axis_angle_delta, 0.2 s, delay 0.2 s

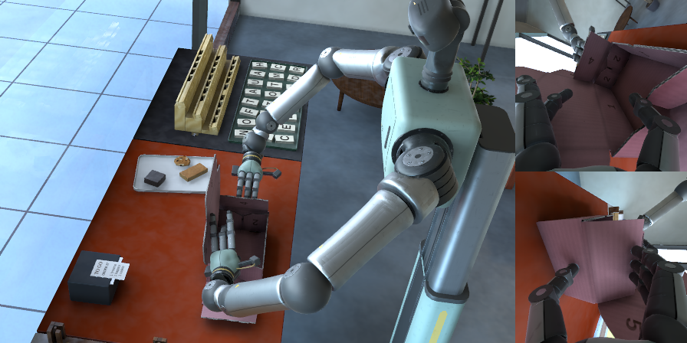R 465 -138 101, -3 95 -30, -1 30 96, 79, tips 0 -44 147, 23 52 148, 0 53 148, -23 52 148. L 482 60 115, -2 -98 -19, -36 18 -91, 86, tips 0 52 145, 23 -97 134, 0 -51 146, -23 -101 131. Base. Camera 367 1333 1344, 4 -80 -60, -99 -11 8

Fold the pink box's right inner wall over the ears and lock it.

right position: 0.0 1.5 -1.5; rotation: -1.00 -0.02 0.02 18.6; gripper: 4.9; thumb: 0.0 1.7 -0.4; index: 0.0 -1.4 -0.2; middle: 0.0 -1.4 -0.2; ring: 0.0 -1.4 -0.2
left position: 0.0 0.3 -1.3; rotation: -0.89 -0.43 -0.15 1.5; gripper: 10.7; thumb: 0.0 2.2 -0.6; index: 0.0 -0.4 -0.4; middle: 0.0 0.0 0.0; ring: 0.0 -0.4 -0.5
base: 0.0 0.0 0.0
